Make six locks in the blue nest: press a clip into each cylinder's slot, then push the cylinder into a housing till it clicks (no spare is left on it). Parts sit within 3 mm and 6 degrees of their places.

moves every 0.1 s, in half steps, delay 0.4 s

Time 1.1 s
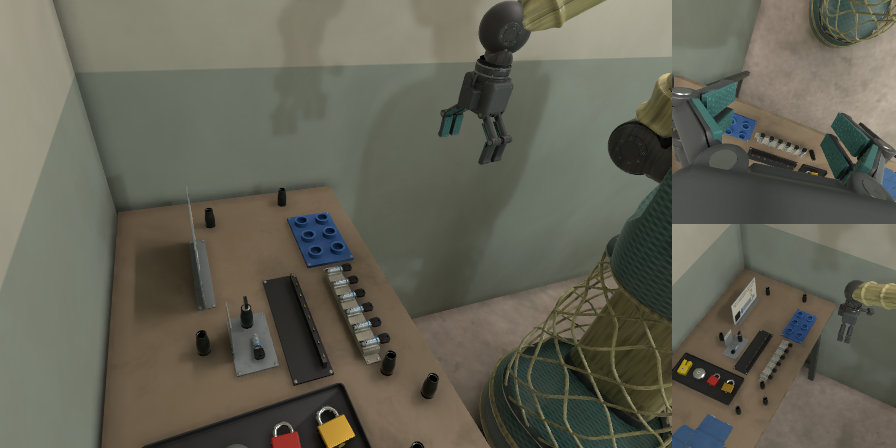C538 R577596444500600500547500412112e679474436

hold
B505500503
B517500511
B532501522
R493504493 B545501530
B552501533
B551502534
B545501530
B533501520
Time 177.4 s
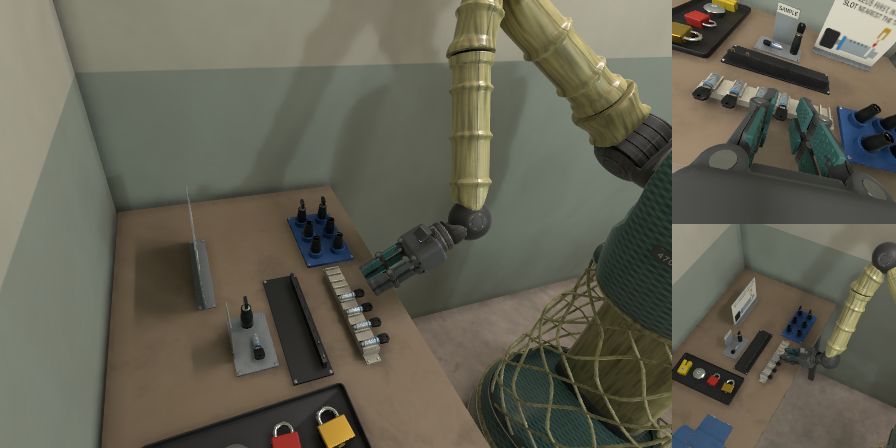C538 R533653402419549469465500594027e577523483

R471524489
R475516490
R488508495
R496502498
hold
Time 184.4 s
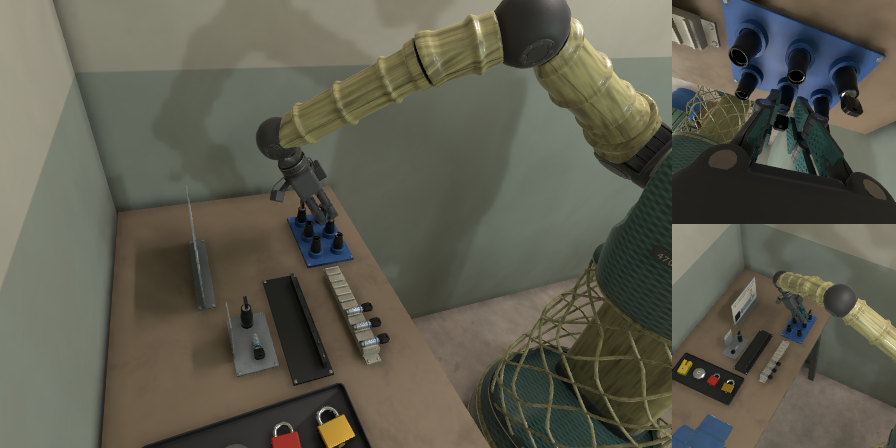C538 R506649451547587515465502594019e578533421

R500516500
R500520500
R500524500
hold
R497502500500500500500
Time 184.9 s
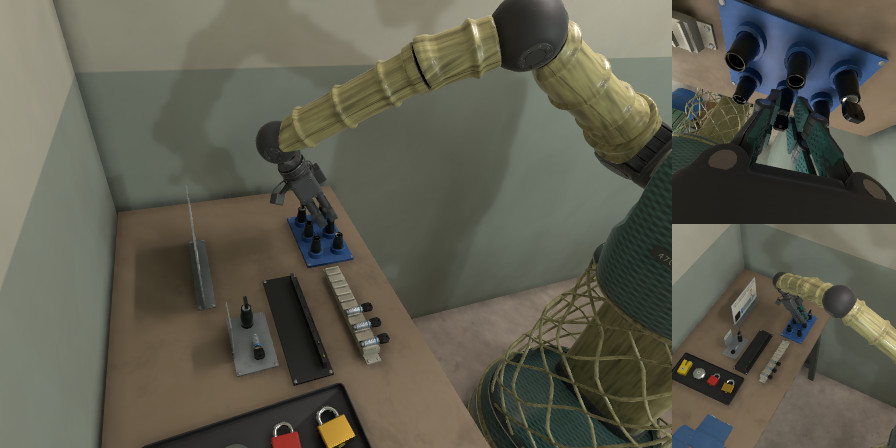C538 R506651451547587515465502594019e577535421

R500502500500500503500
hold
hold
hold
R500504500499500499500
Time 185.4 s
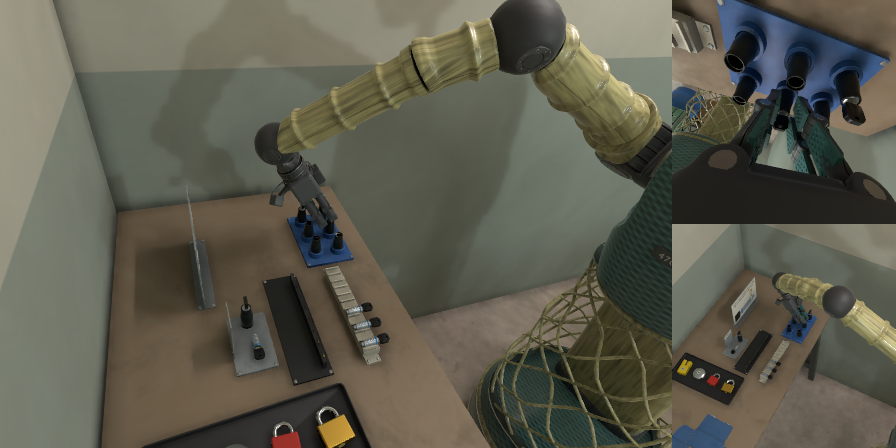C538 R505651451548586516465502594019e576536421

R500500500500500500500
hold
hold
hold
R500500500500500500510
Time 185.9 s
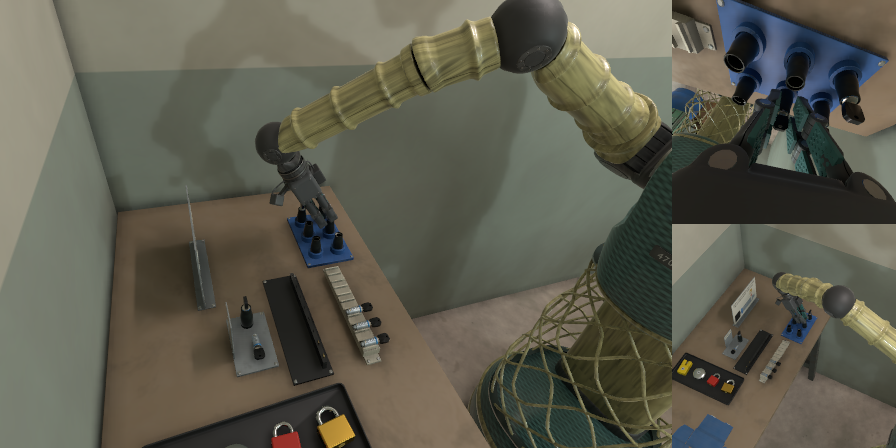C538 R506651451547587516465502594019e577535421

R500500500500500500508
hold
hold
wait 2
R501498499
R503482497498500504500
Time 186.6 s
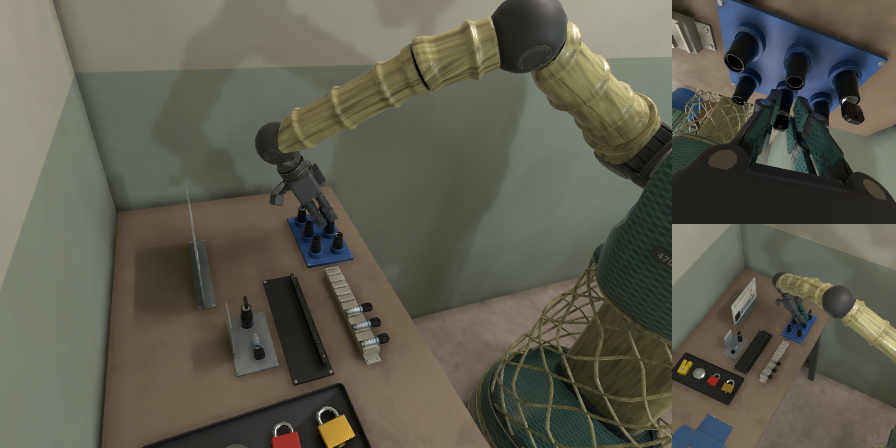C538 R506651451547587516465502594019e577535420

R505464493497500506500
R515462475496498520500
R527472452494496538500
R536486438492496548500
R537500434493498552500
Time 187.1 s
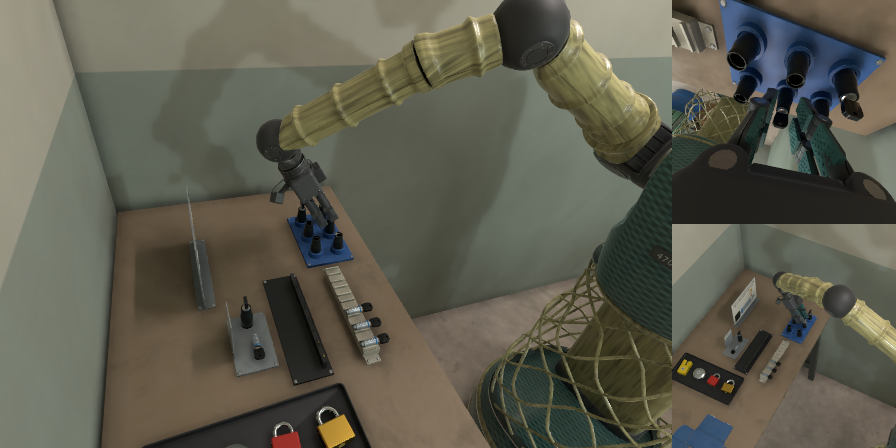C538 R506649450546588515465502594027e578534420

R536510435494500554500
R536512435493500552500
R537508434490500552500e575438502
R536508435486502550500e556438533
R534510439483500547500
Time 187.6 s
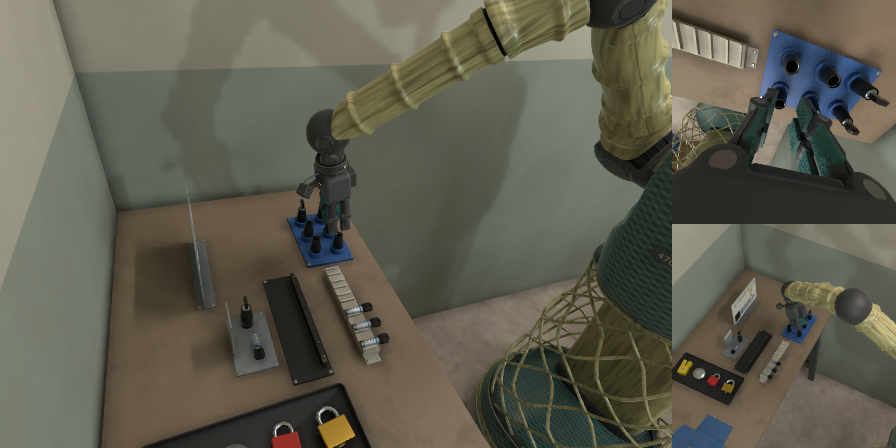C538 R513645436509599510463494593027e598515411

R530510443484500542500
R528508448483498537500
R527508452481498533500
R525506456480496532500e439500644
R524506452479494533500e433520623
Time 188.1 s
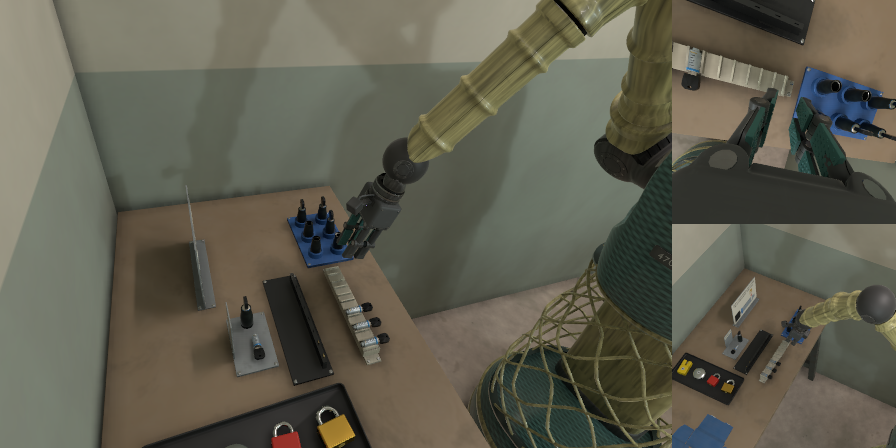C538 R523648419463593500469488594027e615499413

R529508439477492537500e418544612
R530508435475492541500e406568596
R528508442475492538500e402584583
R524508452480492532500e415582555
R514514468488494522500e435568529
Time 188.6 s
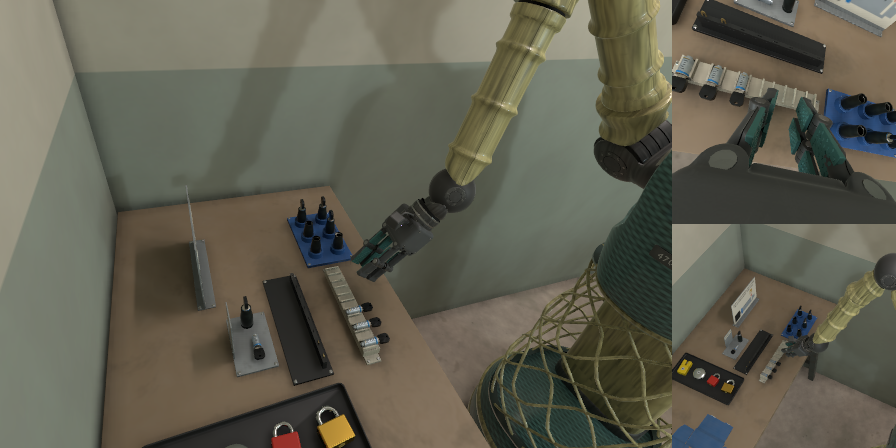C538 R530650405436575484469494595027e604495446

R508518482492496512500e454552515
Re477530510
R500504500499500501500
hold
hold
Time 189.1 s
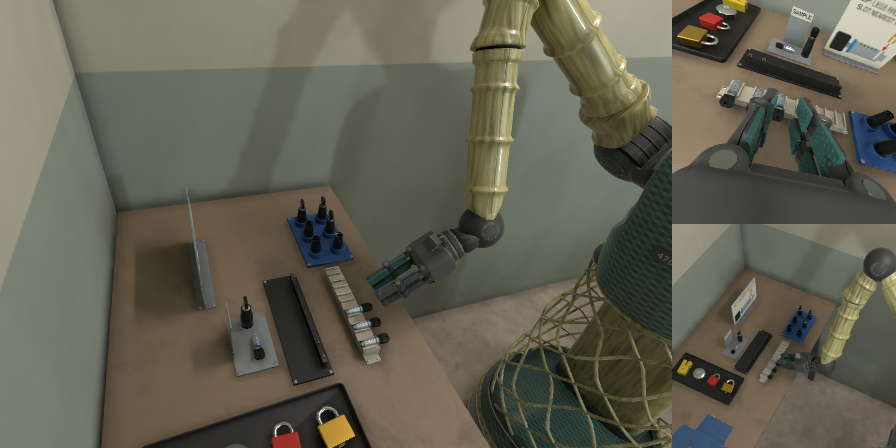C538 R537652393419551470465499594027e584513462

hold
hold
hold
R500502500
hold
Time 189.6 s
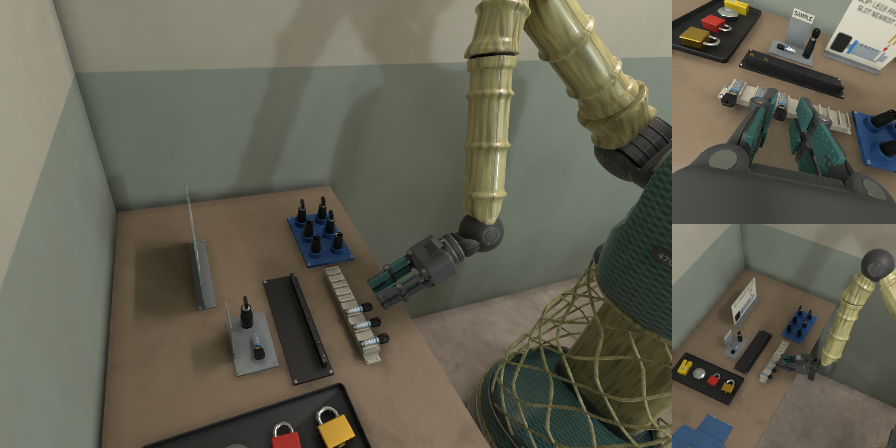C538 R537653392419550469465500594027e581516463

hold
hold
R488510492
R477522486
R474524486
R476516489
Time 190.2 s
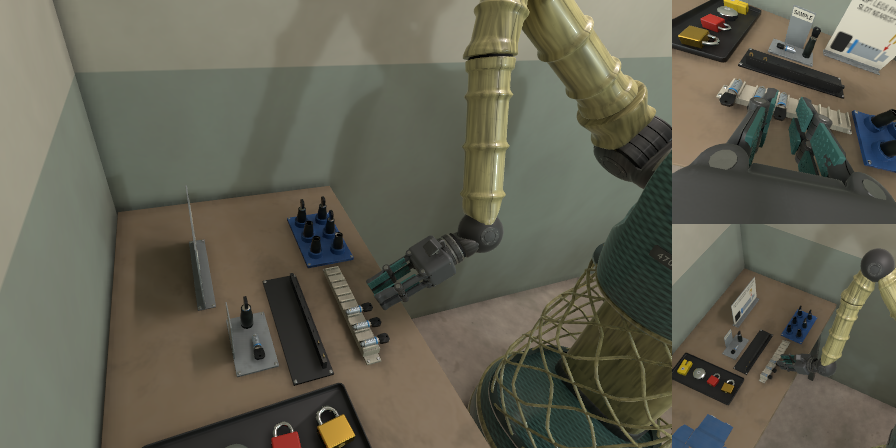C538 R537654393419550469465500594027e580517463

R488506495
R496500498
hold
hold
hold
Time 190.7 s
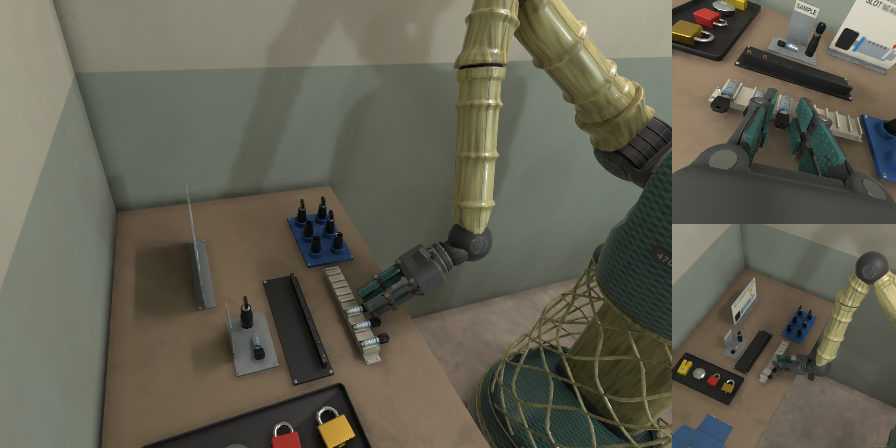C538 R531658390419550469465500594027e577521461

hold
R501498499
hold
hold
hold
R500500500500500500473
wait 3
R500486500
R500464500e525466507
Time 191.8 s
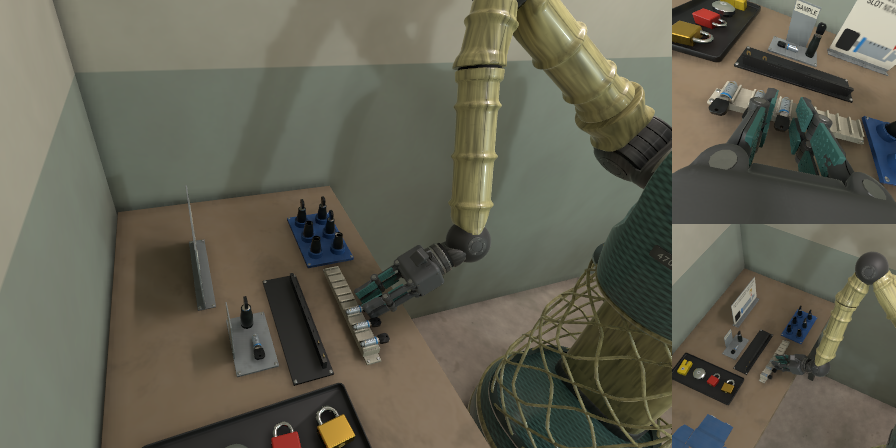C538 R531658390419550469465500593024e577522461

R492446512503500489500
R479436530508496474500
R466444546509494462500e574422570
R463468555509494457500e559444562
R461486552509492457500e553452511
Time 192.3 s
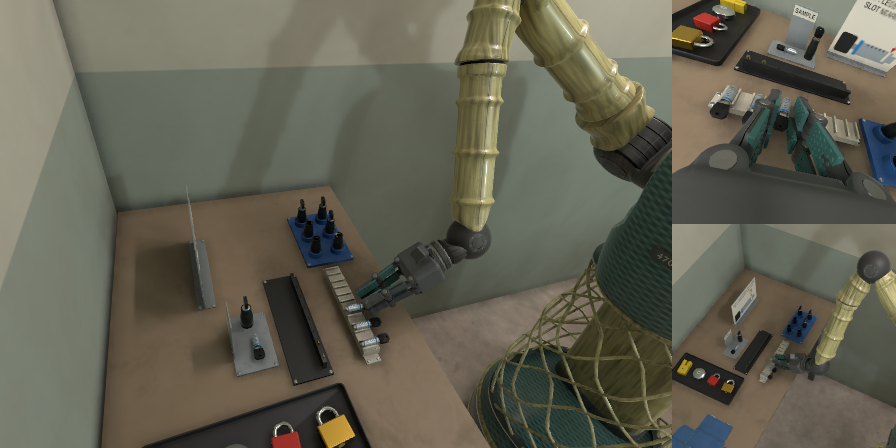C538 R531656390419550469465500593019e579518462

R464492546508494458500e555448442
R470490541508496464500
R471488537507498466500
R468488539509498465500
R467490541512498465500
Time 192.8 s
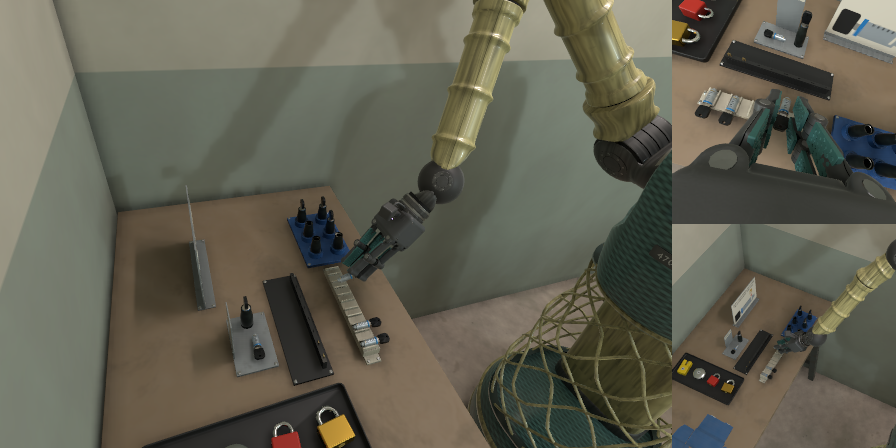C538 R522644402441575470460505592019e596501475

R467490544513500464500
R462490553516500458500
R457490563521500454500
R453490567527500452500
R453490567532500452500
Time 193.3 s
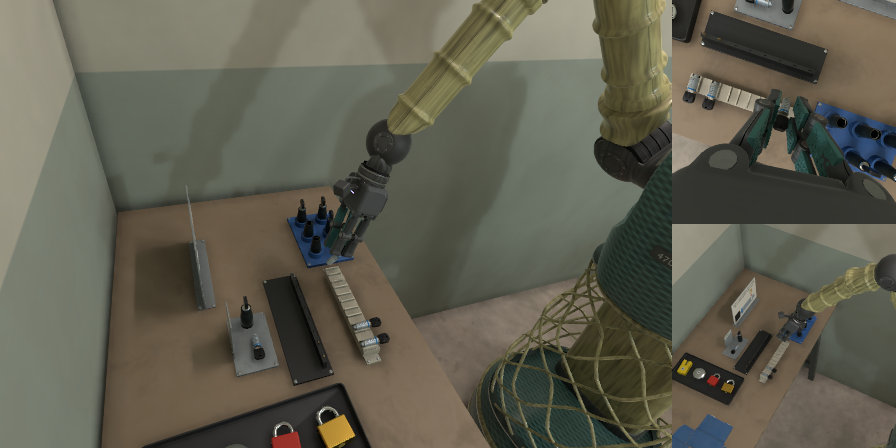C538 R514641412468591473460513591019e606495441

R454488568534500454500
R454490568532498455500
R457498563529496458500
R465510553524496464500
R479522533515498478500
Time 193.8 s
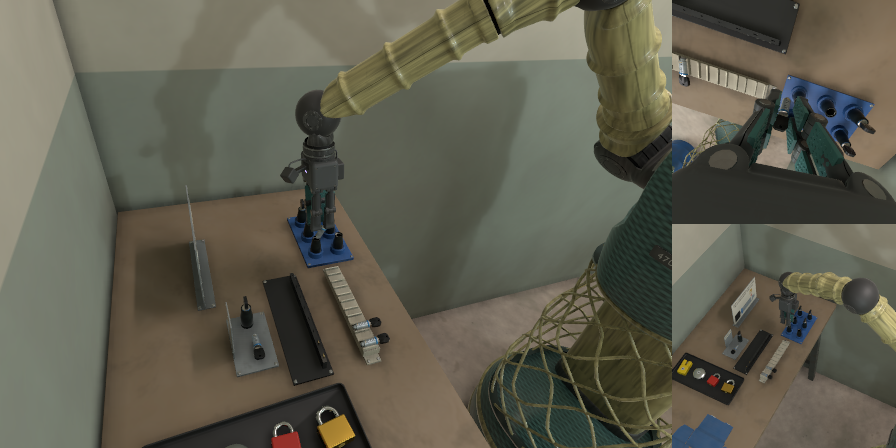C538 R502637430512599494465510593019e595513419

R492530515
R501522504501500499500
hold
hold
hold
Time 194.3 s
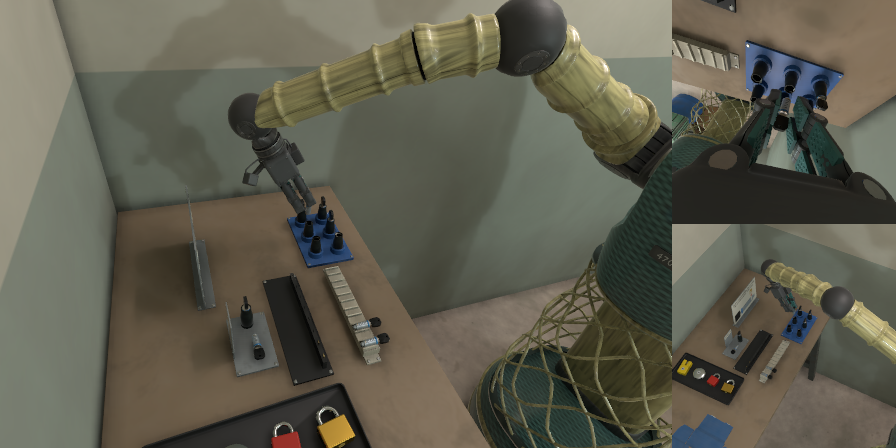C538 R492637444544588516465500594019e576537420

R501500501499500499500
R503502503494500497500
R504506504490500495500
R505508506488500495500
R506508503489500497500
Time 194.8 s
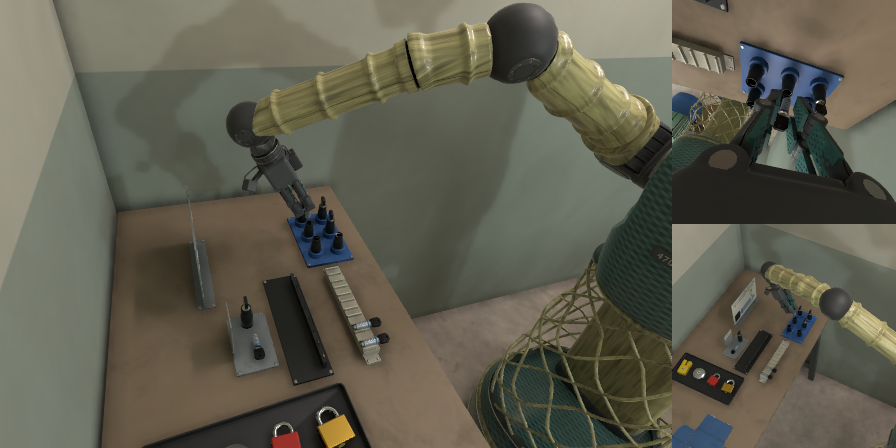C538 R492639445545588517465500594019e575539420

R503510500
R501510499499500499500
R501510499
R500510500
R501510501
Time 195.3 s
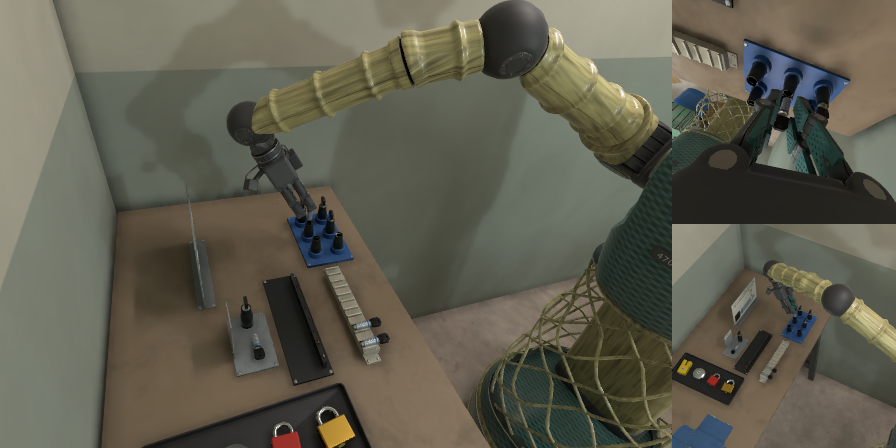C538 R493641446548587510465509593019e573539425

R501508499
R501506499
R500506500
R499508499
R499510499
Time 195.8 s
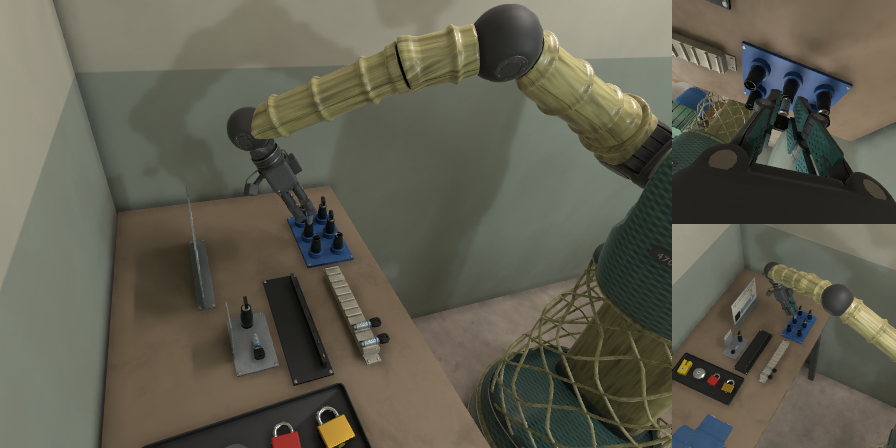C538 R493644446548587509465509593019e572541425

hold
hold
hold
R501500499
R500506500
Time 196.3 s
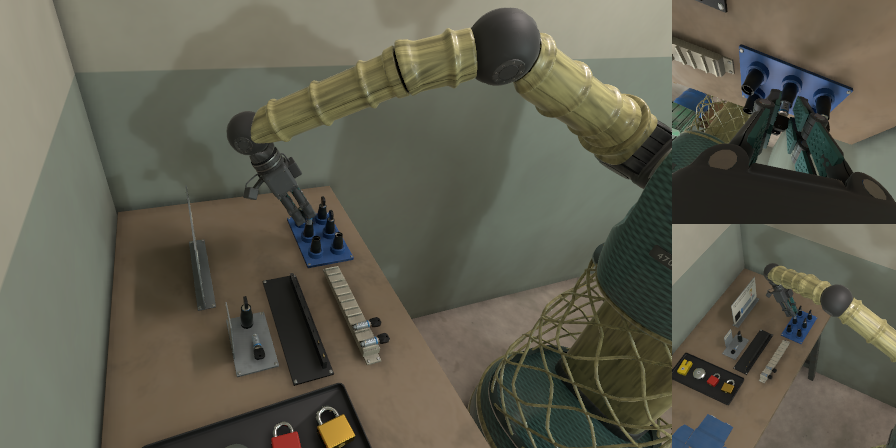C538 R492647446548587509465509593019e571542425

R500508500
R500510500
R501510499
R501510499
R501508499
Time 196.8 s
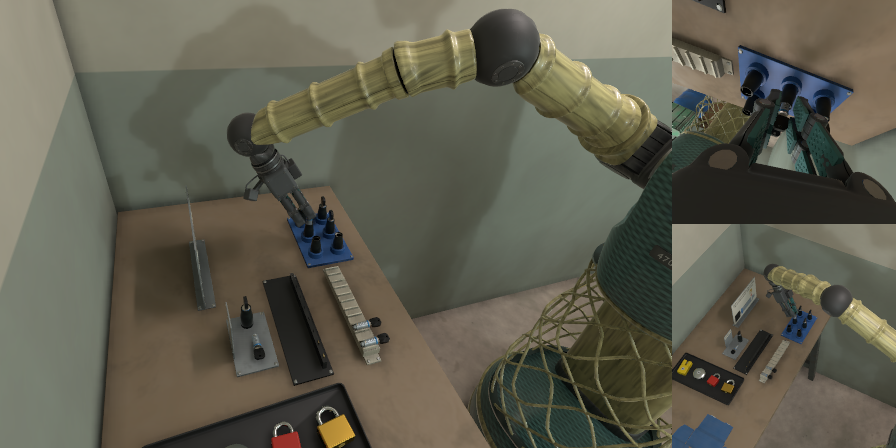C538 R493647446548587509465509593019e571543425

R500508500
R500510500
R500514500
R500518500
R500522500
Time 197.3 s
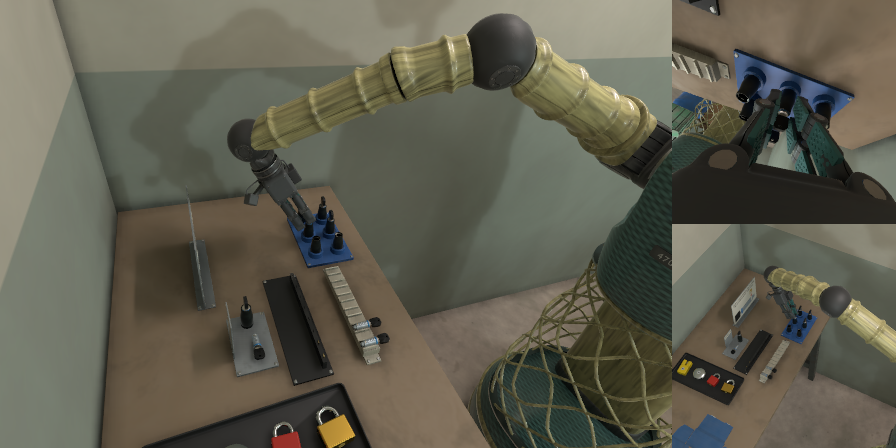C538 R493650446548587509465509593019e571544425

R500526500
hold
R497502500500500500500
R499502501500500503500
hold
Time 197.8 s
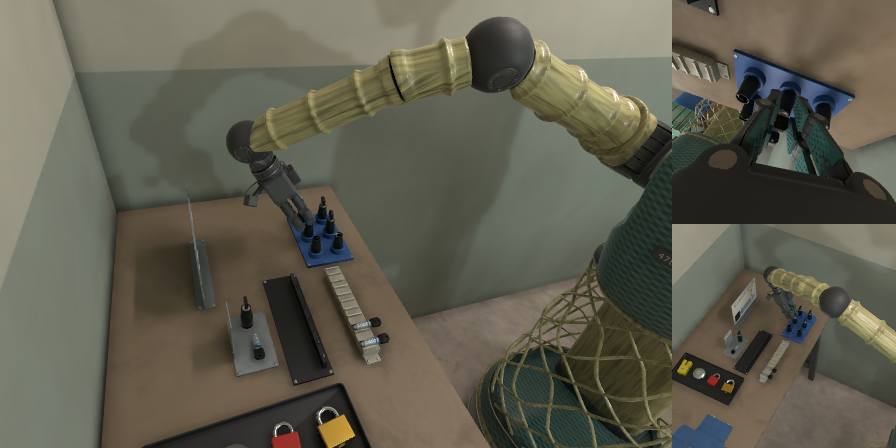C538 R492651446549587510465509593019e570546425

hold
hold
hold
R500500500
hold
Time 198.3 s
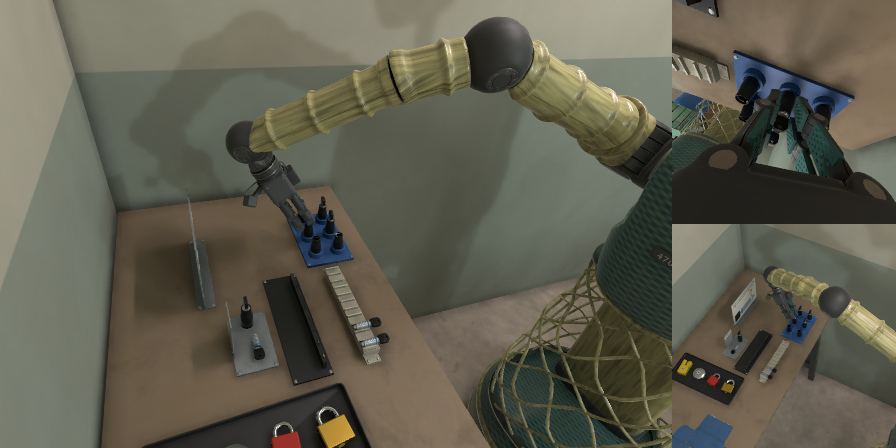C538 R492651446549587509465509593019e570545425

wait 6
R500500500500500500510
R500500500500500500508
hold
R501498499
hold
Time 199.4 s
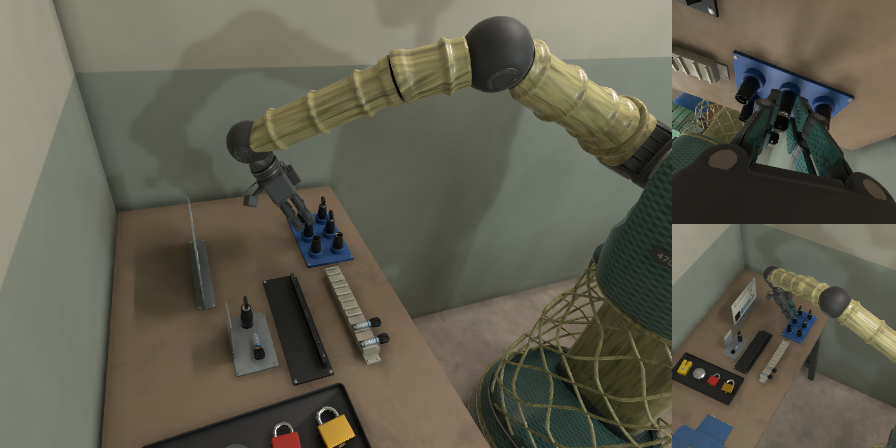C538 R492651446549587510465509593019e570545425

R503484497500500503500
R506466495498500504500
R520460477498500518500
R538470452495500537500
R553484433495498548500
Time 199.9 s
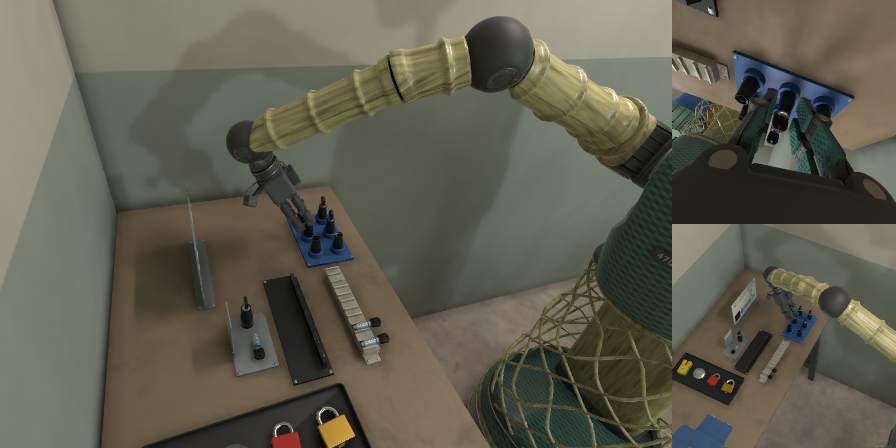C538 R492651446549587509465509593027e570545425

R559498428496498552500
R559510428494500554500
R555512429494502554500
R556510431492504553500
R556508428489504553500
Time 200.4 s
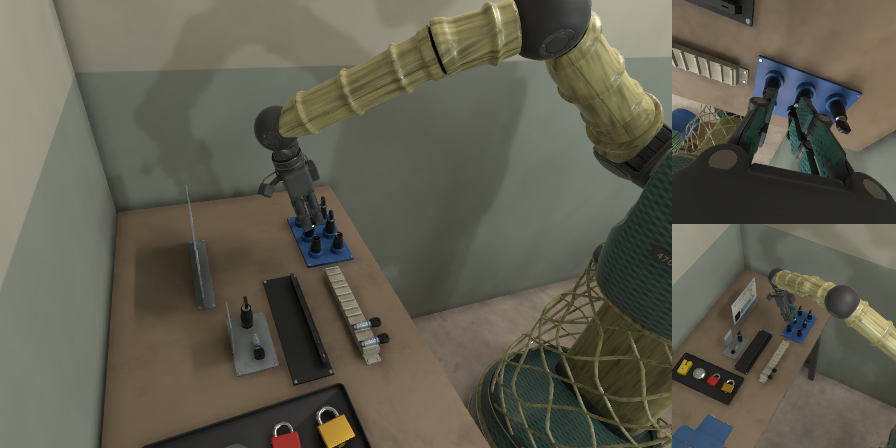C538 R499644437527596507463504593027e585526416

R550508436488502546500
R545508446487502539500
R539508451485500535500
R536508454486500532500
R535506455484498528500e443488646
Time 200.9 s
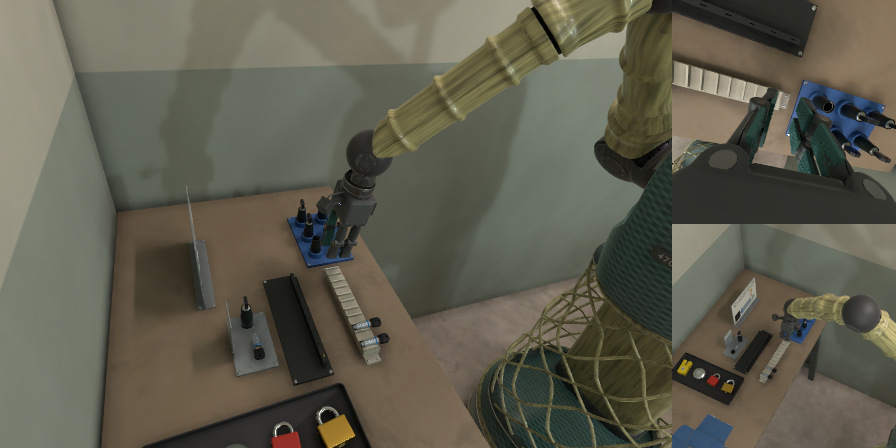C538 R514647417477597500466492594027e612506405

R532504455484496528500
R534506448481496530500
R541508441478496536500e416552598
R544508439478494539500e419562554
R544506439480492537500
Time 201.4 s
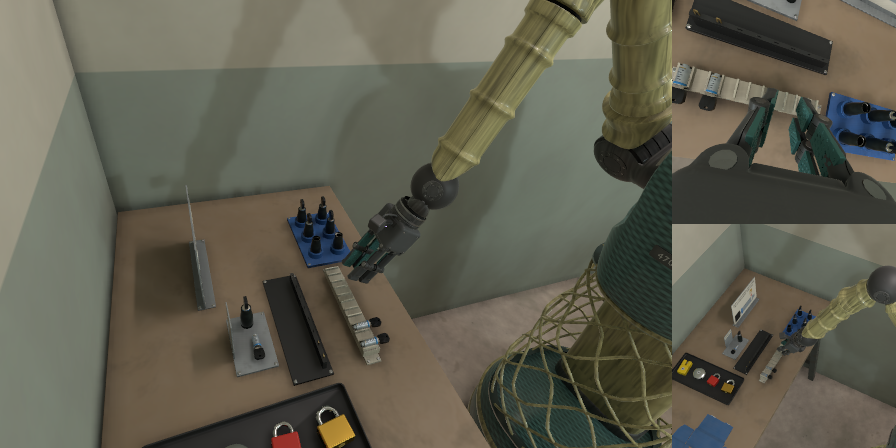C538 R525649404449585491469492595027e608495434

R537508448483494532500e432572508
R523516469488496522500e442566507
R511518485494498511500e459550508
R503512494
R501504499500500503500
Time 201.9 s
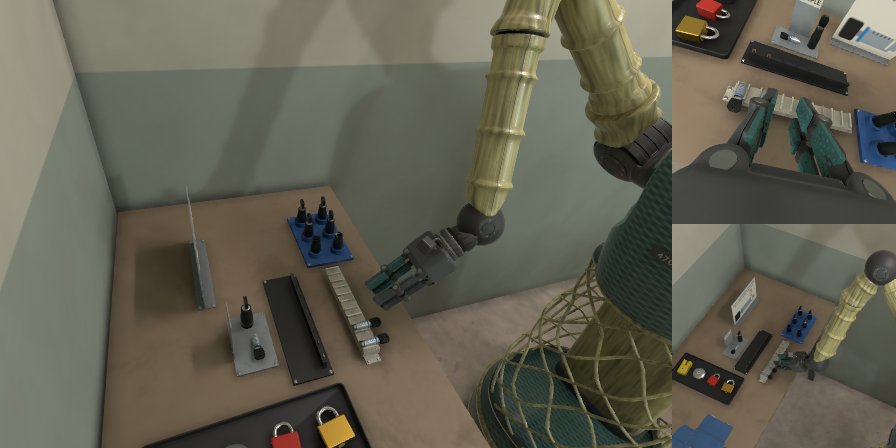C538 R537651387424560474466499594027e590507453

hold
hold
R486514494500504497500
R475526487500508497500
R471526486
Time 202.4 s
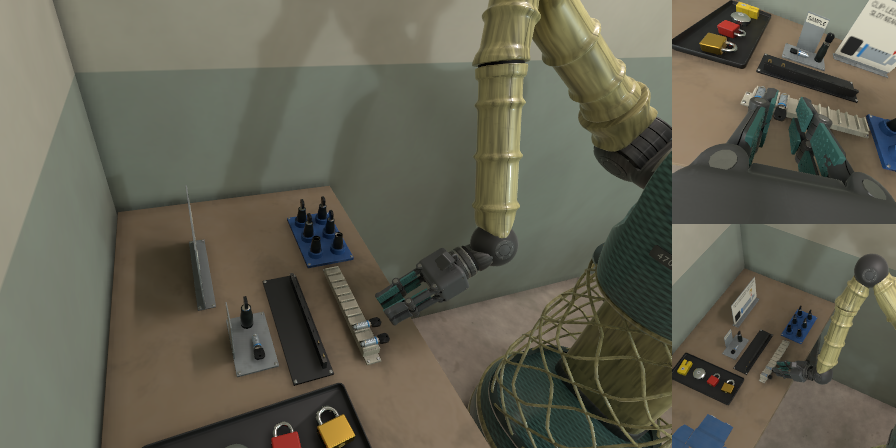C538 R541653383418549470465500594027e581517454

R476518489500502500500
R489508497
hold
hold
R500500500500500500473
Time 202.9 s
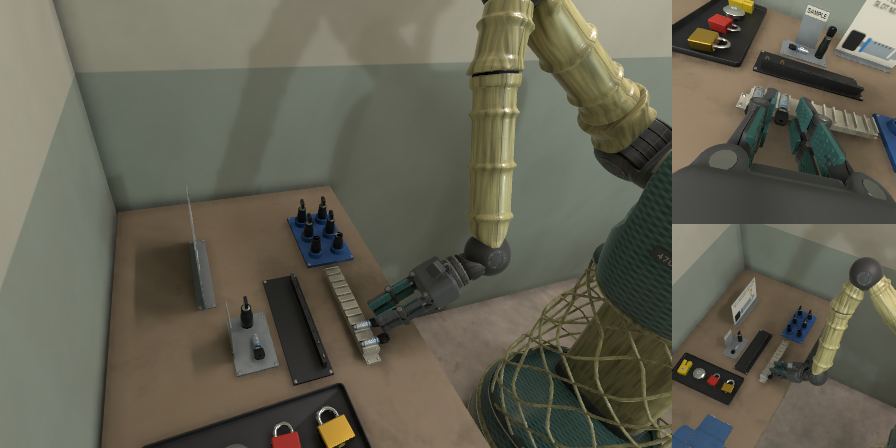C538 R536657381418550473469500595027e578521451

hold
hold
hold
R501496499
R500476500e517476501
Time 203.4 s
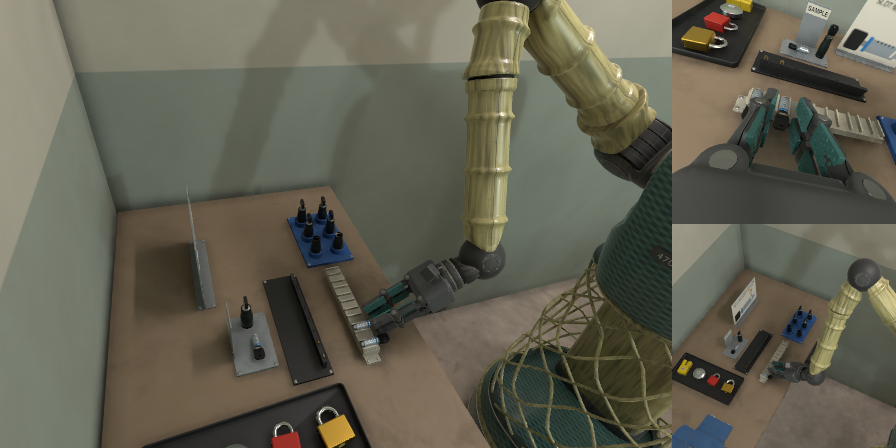C538 R535659381418550473469500595027e577522450

R498454504502498496500
R491440519501492480500
R481436539500484465500
R477454553497478455500
R479476554493474450500e534480645
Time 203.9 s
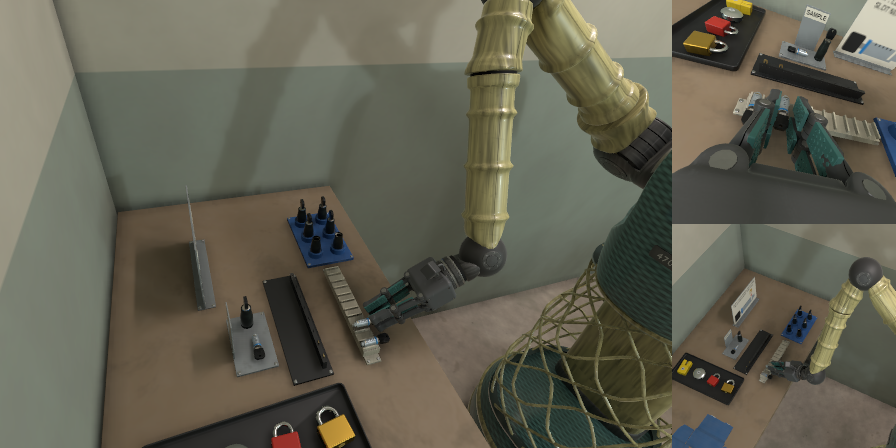C538 R534655381418551473469500595019e579520451

R479490548493476450500e527490602
R479492546494482454500e536472524
R481488542494486457500e542452451
R481484539496490460500e544446393
R479488546502494460500e535458363
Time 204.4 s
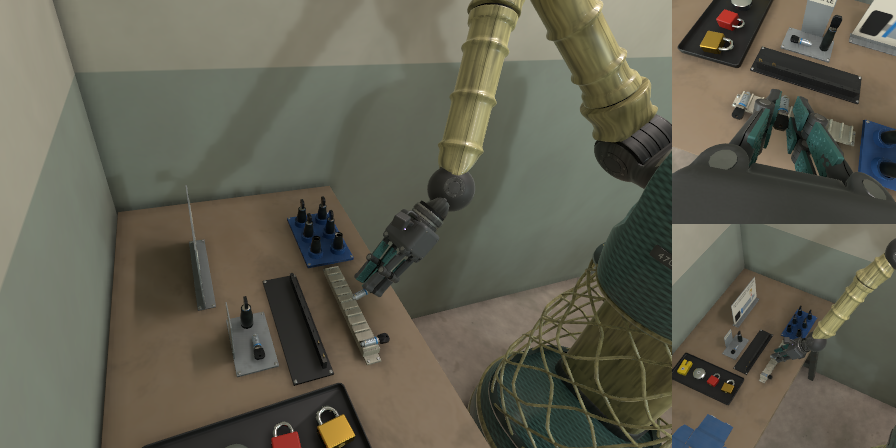C538 R529644392447574459456516588019e590507480

R476488548508496461500e521480365
R475488555516498458500e510500359
R471488564526500455500e498520354
R470488565538500455500
R470488568546498458500
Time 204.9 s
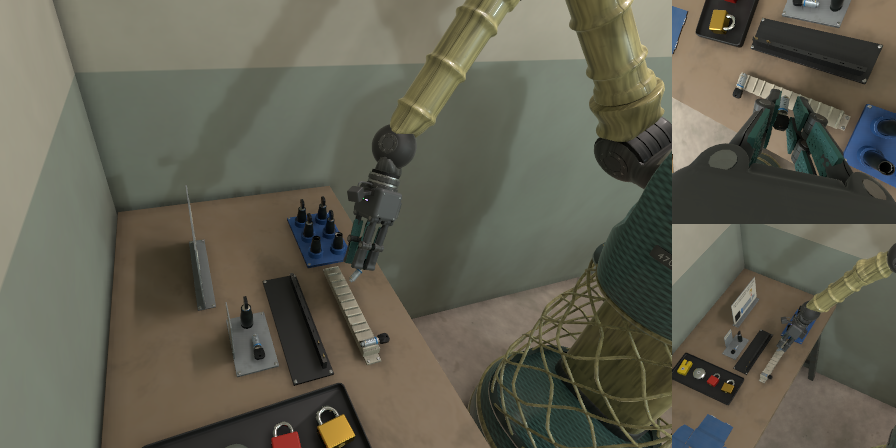C538 R524641405483586452457537582019e600497468

R469488571554494462500
R471488569557492462500
R473496562550490466500
R476504551541488471500
R485518535526492482500
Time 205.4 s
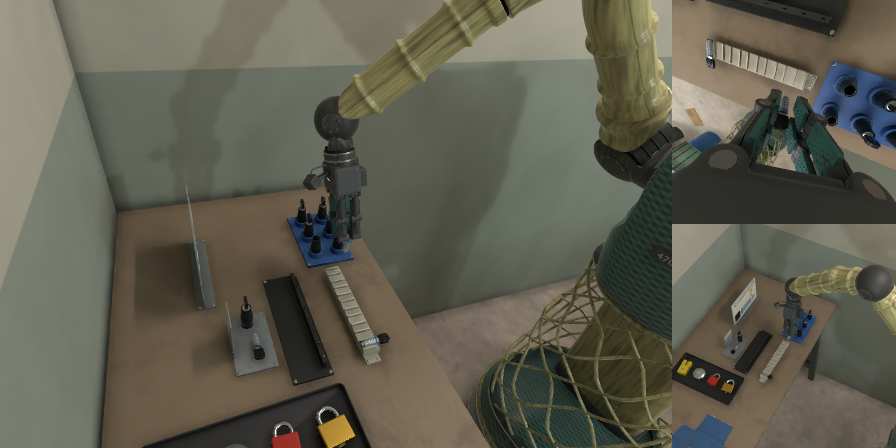C538 R517637422521596480469525592019e599503433

R495528515513496491500
R500522506
hold
R500502500
hold
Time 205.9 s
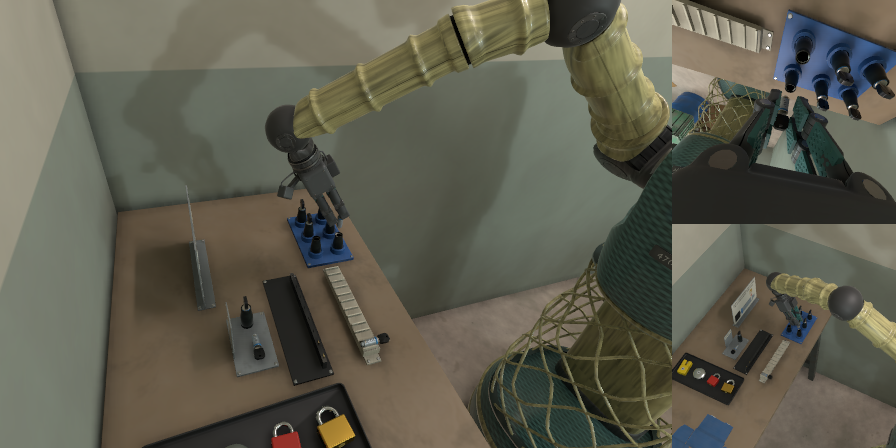C538 R511637435544589515466501594019e589523415

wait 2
R501500501
R503504503499500499500
R504508504497500497500
R503510503
R501510501
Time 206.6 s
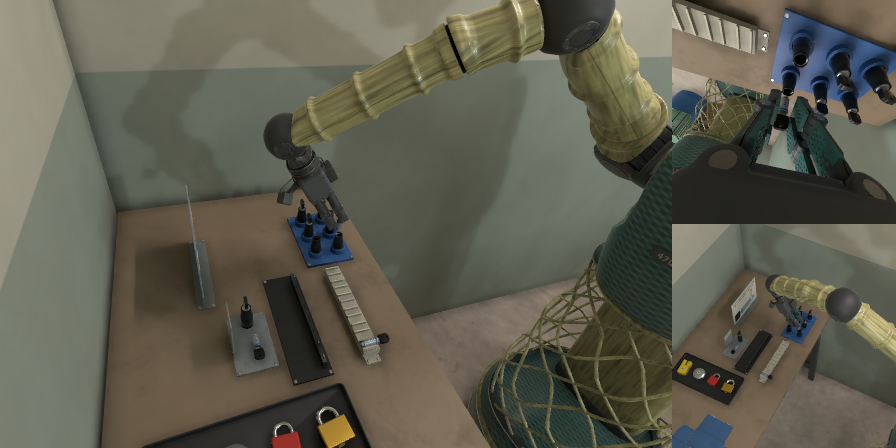C538 R511640436545588517465500594019e587525414

R501510499
R501510499
R500510500
R500510500
R500508500
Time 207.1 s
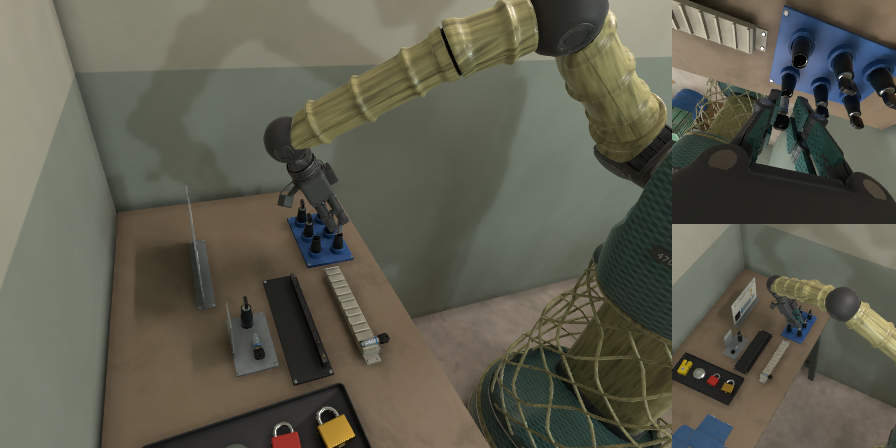C538 R511642437546587516465501594019e586526415

R500508500
R500508500
R499508499
R499508499
hold
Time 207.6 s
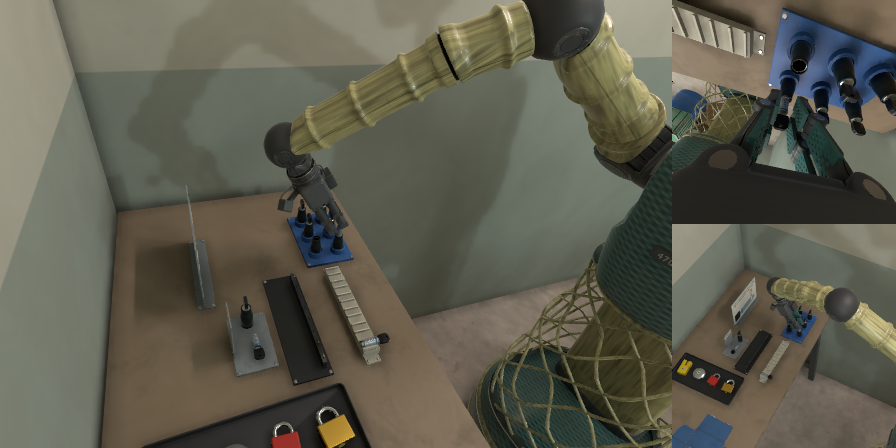C538 R511645437546587516465501594019e585528415

hold
hold
R501500499
R501504499
R500508500
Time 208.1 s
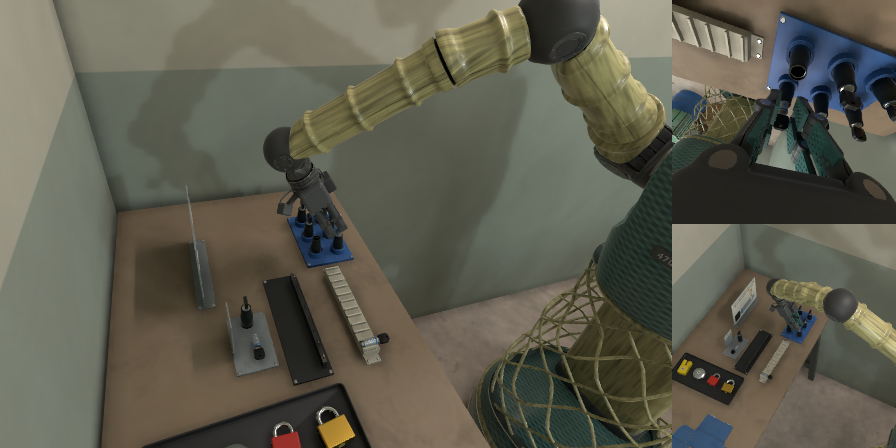C538 R511647437546587516465501594019e584529414

R500510500
R500510500
R500510500
R501510499
R501510499
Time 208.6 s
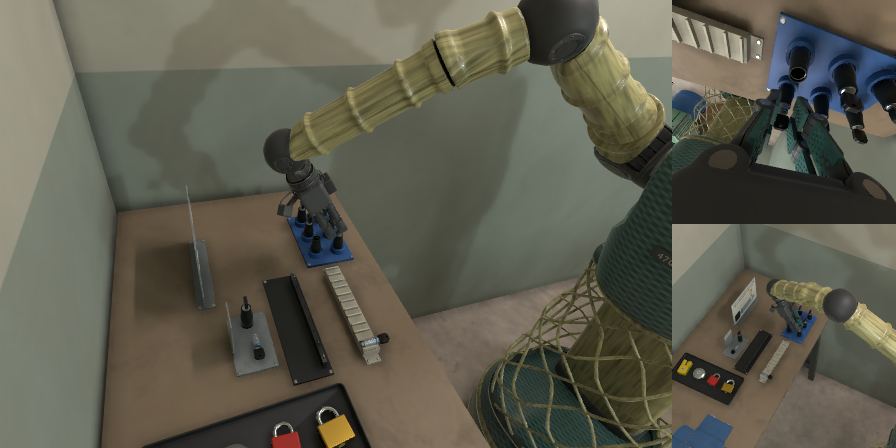C538 R511648437546587516465501594019e583529414

R500510500
R500512500
R500516500
R500522500
R500524500
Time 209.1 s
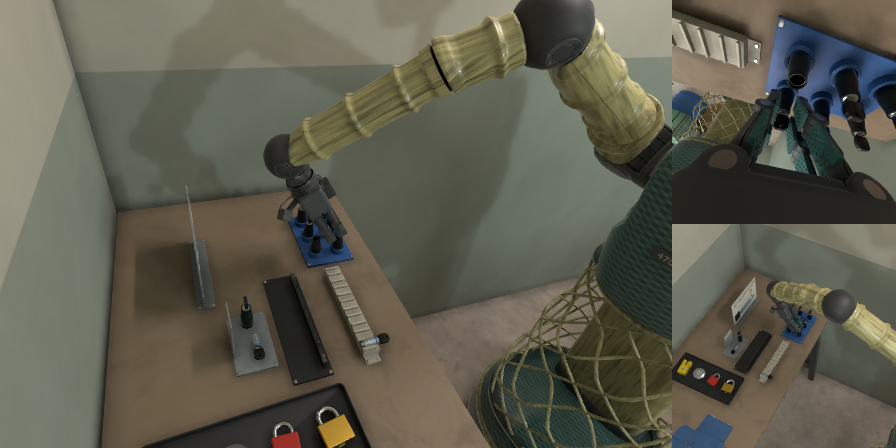C538 R511651436546587516465501594019e583531414

R497502500500500500500
R500502500499500501500
R500502500
hold
hold
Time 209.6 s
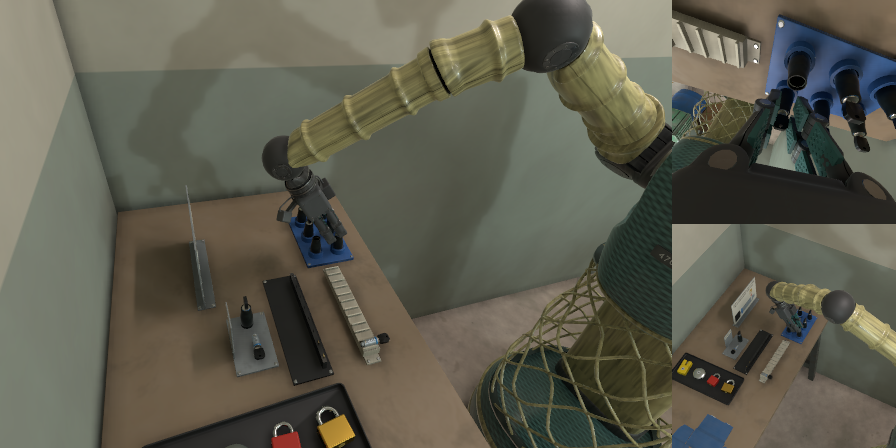C538 R511651436547587517465501594019e582533414

hold
R500500500500500500500
hold
hold
hold
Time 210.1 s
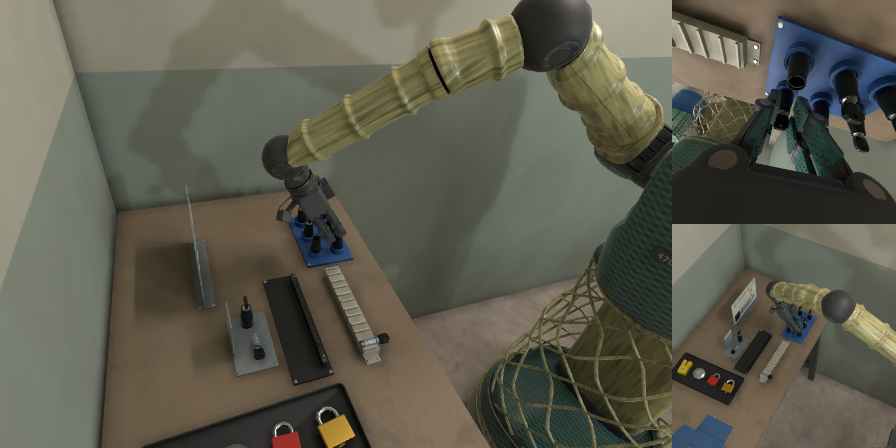C538 R511651436547587516465501594019e582532414

hold
R500500500500500500510
R500500500500500500508
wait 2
R504490496498500504500
R509470489495500510500
R517464471492500521500
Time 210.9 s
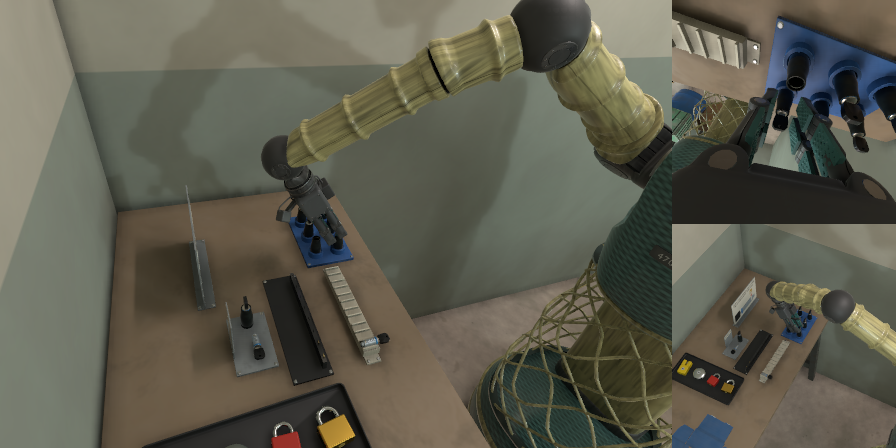C538 R511651437547587516465502594027e582532414

R530482446487500536500
R539500427482500549500
R548512410479502551500
R561520386476502551500
R492500512508500490505e477518507 B500500500
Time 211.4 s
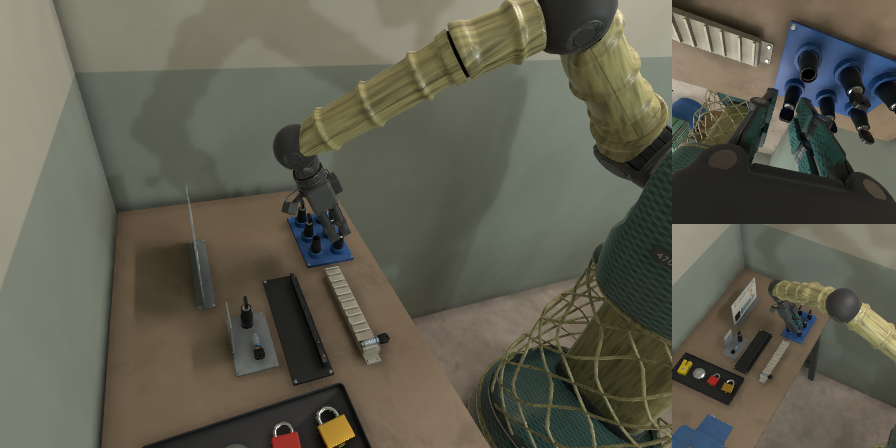C538 R513646432536592512465502593029e588525413

R456476577e435544521
R465494566
R495506524
hold
hold
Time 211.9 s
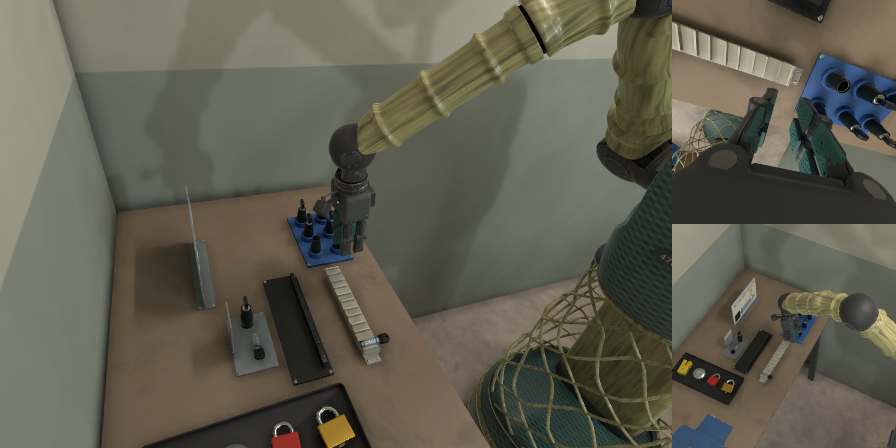C538 R517643424511599509463496593035e605510407

R502500487
R497502503
hold
hold
R502492493500500500500
